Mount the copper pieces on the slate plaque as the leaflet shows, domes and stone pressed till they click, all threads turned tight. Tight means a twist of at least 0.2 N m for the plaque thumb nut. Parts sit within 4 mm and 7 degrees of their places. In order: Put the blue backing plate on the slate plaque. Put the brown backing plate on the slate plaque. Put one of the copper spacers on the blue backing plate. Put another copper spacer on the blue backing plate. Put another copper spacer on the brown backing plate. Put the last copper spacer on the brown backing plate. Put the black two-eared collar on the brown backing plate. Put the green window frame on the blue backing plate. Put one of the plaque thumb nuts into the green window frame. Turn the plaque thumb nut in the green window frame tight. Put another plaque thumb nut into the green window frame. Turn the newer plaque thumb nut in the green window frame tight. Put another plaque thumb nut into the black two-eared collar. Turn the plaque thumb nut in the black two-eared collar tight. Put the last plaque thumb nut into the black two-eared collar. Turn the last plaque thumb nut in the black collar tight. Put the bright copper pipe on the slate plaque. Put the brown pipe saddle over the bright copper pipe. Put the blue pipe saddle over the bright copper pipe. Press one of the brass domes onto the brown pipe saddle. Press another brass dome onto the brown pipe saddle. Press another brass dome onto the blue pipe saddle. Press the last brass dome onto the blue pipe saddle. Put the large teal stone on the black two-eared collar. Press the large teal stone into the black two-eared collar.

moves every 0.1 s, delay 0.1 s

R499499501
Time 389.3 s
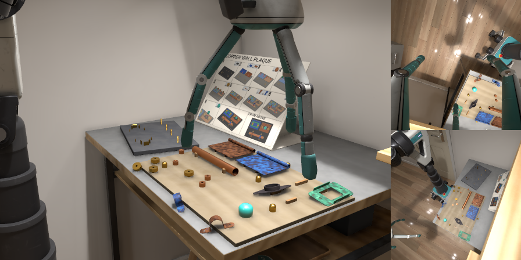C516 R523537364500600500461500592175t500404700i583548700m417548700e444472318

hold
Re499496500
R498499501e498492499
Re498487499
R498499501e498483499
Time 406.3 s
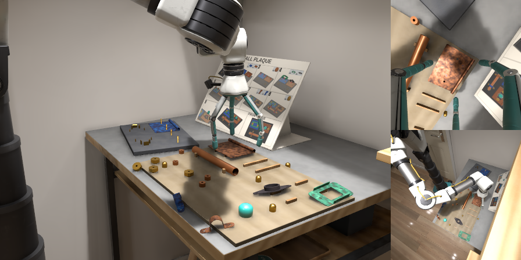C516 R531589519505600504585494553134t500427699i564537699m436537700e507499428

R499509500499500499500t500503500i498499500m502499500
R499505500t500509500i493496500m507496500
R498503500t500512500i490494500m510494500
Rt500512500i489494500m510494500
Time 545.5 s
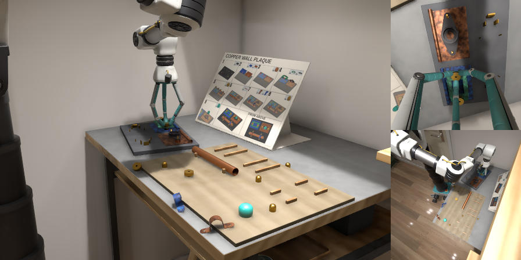C516 R474588567500600500414500552018t500485698i514507699m486509699e493493479

R499499501500574500500
R499499501500574499500
R499499501500575499500i476492491m521484490
R499499501500575500500e494515497
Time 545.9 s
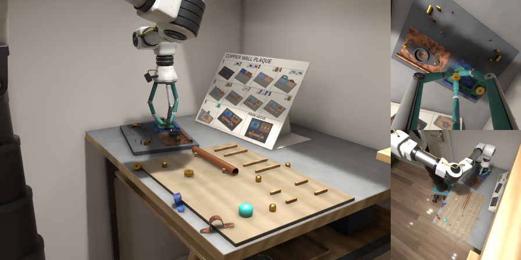C516 R474588567500600500473500596018t500485698i514507699m486508699e492496478

R500499500500575500500
R500499500500574500500t500516495i476493491
R500499500500574500500
R500499500500575500500e490517497
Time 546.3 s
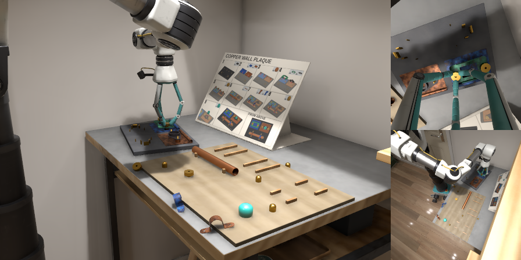C516 R474588567500600500565500576018t500485698i513507699m486508699e488504477

R500499500500575500500
R500499500499575500500
R499499499499574500500e487518499
R499499499499574499500t500511497i482498494m515489494
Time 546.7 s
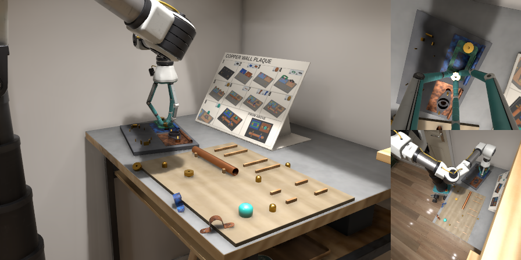C516 R474588567499600500600501509018t500485699i513507699m486508699e485508476

R499499499500574499500
R499499499500575499500t500513496i480498493m517487492e484519499
R499499499500562500500t500506498i489499497m509493497
R499498499500539500500t500499500i499500500m500499500
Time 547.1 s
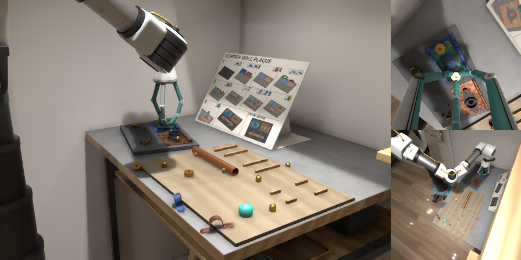C516 R474588567499600500566500425019t500485699i515505699m487510699e479516475

Ri500502500m498499500
Rt500499500i500503500m497498500
Rt500499500i501502500m497499500
Rt500498500i502502500m497500500
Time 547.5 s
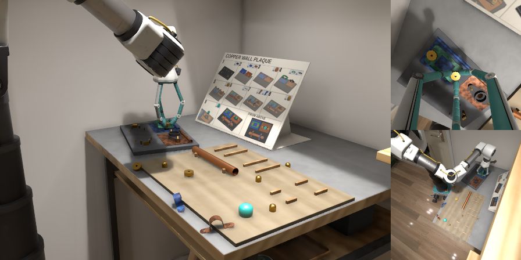C516 R474587567499600500553500415024t500482699i516508699m484510700e478517475

Rt500498500
Ri502501500m498501500
R498498500500496499500t500499500i502501500
R498497500500479499500t500499500i501501500m499501500
R499496500500459500500t500499500i501501500
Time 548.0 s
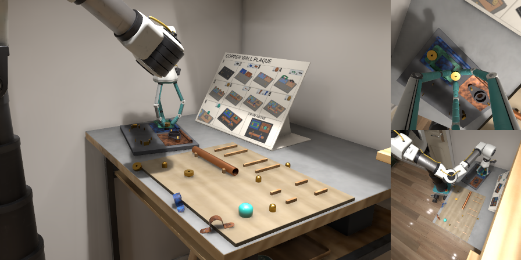C516 R474587567500600500559500419029t500479699i519510699m482511700e478517475

R499496500500445500500i500501500e515482502
R499497500500439500500e516480502
R499499500500437500500
R499500499500437500500
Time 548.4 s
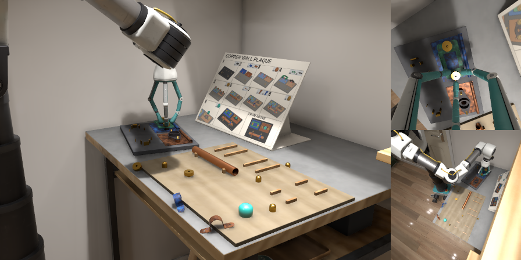C516 R474587567500600500597500474030t500479699i519511699m481511700e483511476

R499501500500437500500
R499502500500440500500e511484503
R499502500500457500500
R499501500500477500500
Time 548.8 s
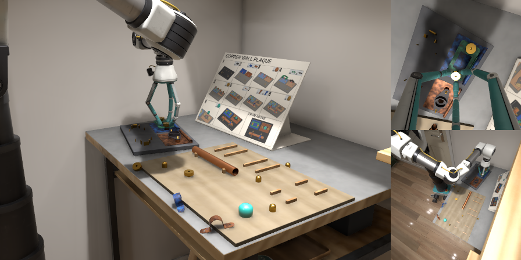C516 R475587567500600500592499540030t500479699i519511699m481511700e487506476

hold
hold
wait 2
Rt500505500i495497500m505497500
Rt500510500i491495500
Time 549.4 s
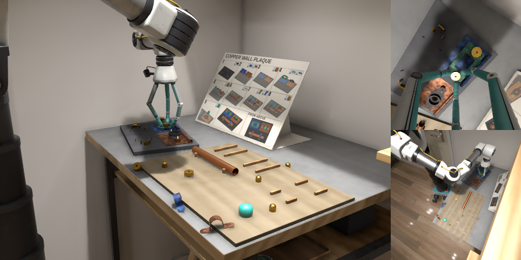C516 R475588567500600500588500547030t500479699i519511699m481511700e487506476

Rt500504500i496498500
Rt500499500m501499500
Rt500509496i489493495m512493495
Rt500519493i477486490m523486490
Rt500527490i469482485m531482485
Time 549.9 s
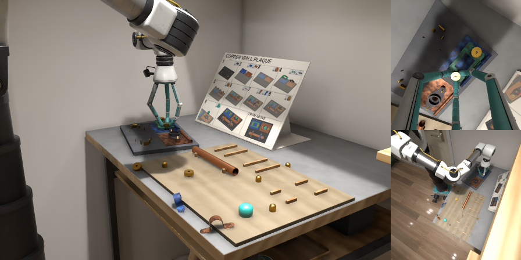C516 R474588567500600500588500547019t500484699i513508699m486507699e487506476

Rt500525491
Rm530484486
Ri469482485
R499498500500503500500
R499498500500508500500
R499498500500513500500
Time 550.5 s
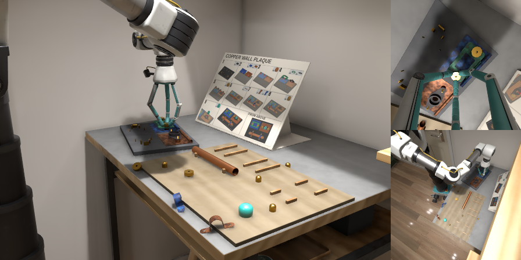C516 R474588567500600500589500545018t500485699i514508699m487507699e487506476

R499498500500516500500
R499498501500518500500
R499498501500518500500
R498498501500518500500i467485485m526482487
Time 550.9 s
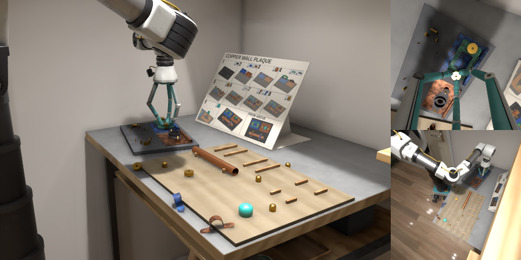C516 R475588567500600500596500528018t500484699i515506699m489509699e486507476

R499498501500518500500
R499498501500516500500i466487485m525479487
R499498500500512499500m526478486
R499498500500508499500i466490485m525477485
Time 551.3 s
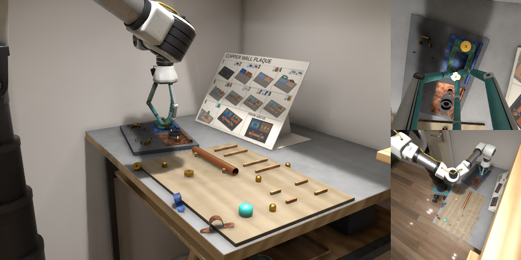C516 R474588567500600500600500507017t500485699i514503699m489511699e485509476

R499498499500506500500i466491485m525476485
R499498499500506500500
R499498499500506500500i466493485m524474485
R499498499500508500500
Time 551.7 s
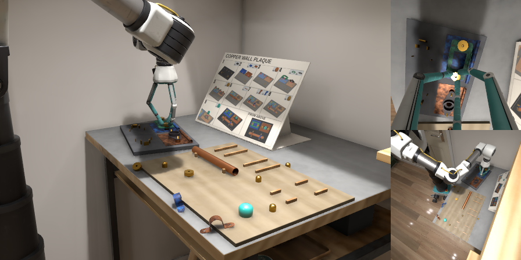C516 R474588567500600500600500500017t500485699i514503699m489511699e484510476

R499498499500512500500i465494485m523472485e499500501
R499498499500515500500
R499498499500517499500t501523491i464496485m522470485
R499498499500516499500
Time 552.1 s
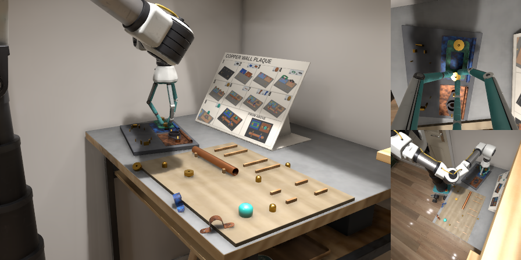C516 R474588567499600500599501488017t500485698i514503699m489511699e484510476

R499498499500513500500t501523491i463498485m522469485
R499498499500509500500
R499498499500507500500t501523491i462499485m521468484
R499498499500507500500
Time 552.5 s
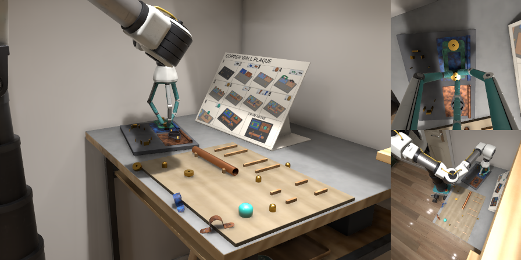C516 R474588567500600500596500474017t500485698i514503699m489511699e483512475

R499498499500507500500t501523491i462500484m521467484
R499498499500506500500
R499498499500506500500
R499498498500506499500
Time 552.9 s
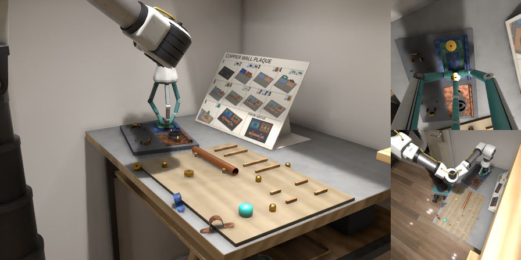C516 R474588568499600500594501467017t500485698i512505699m484507699e482512475

R498498498499507499500t501522492i464499485m526472484
R498498498499507500500
R499498498500507500500
R499498498500507500500
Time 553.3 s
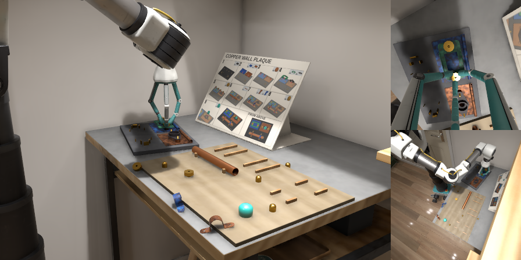C516 R474588568500600500592500461017t500485698i512506699m484507699e482513476

R499498499500499500500t501522492i463499485m527474484
hold
hold
hold
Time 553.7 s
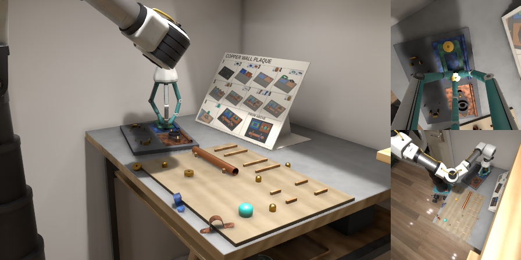C516 R474588568500600500592500462018t500486698i511507699m484507699e482513476

hold
Rt500514495i479494492m519483491
R499497499t500503499i494500498m505496498
Rt500499500i500501500m499500500
R498495499t500499500i500502500m498500500
R498490499t500499500i501502500m498500500
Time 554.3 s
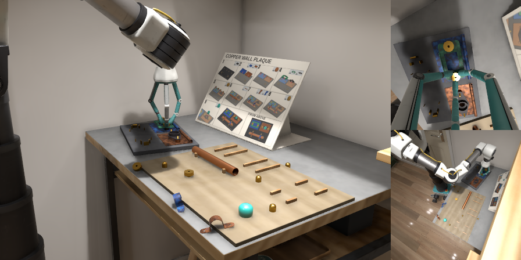C516 R475588568500600500592500462021t500483699i514506699m483508700e482513476

R499487499t500498500m498501500
R499489500i502502500
Rt500497500i504503500m499502500
Rm500502500
